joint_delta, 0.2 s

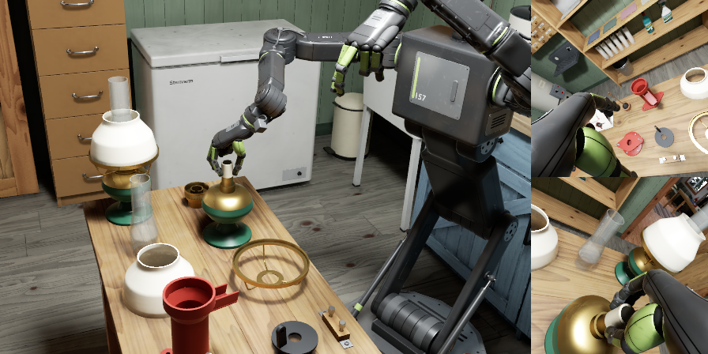R joints 91 41 -101 91 -128 83 -82, 587 -266 206, 1 0 -100, 74 -67 1, 23, tips 15 26 124, 24 62 125, 5 66 125, -10 43 56, -22 42 51. L joints 116 24 -72 72 -104 99 -135, 563 126 559, 0 0 -100, -100 0 0, 96, tips 15 12 123, 23 -106 124, 6 -106 125, -10 -40 66, -21 -39 60. Torso joints 456. Base. Camera 1408 846 939, -57 -67 -48, -77 64 4

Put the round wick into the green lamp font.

R485496495494487488510485t501512497i499496499m500493497r500500500l500500500 L500500500500500500500500t500500500i500500500m500500500r500500500l500500500
